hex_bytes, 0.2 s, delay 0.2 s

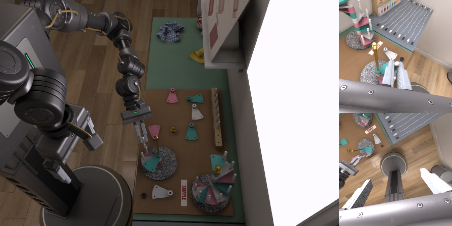R -210 564 278, 0 100 0, -29 0 -96, 110. L -106 922 517, 26 61 -75, -95 0 -33, 8. Base. Camera 1140, -1 82 57, 100 1 0

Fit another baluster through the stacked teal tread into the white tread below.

80080080080080080000077081E90079B80385CFF0800800800
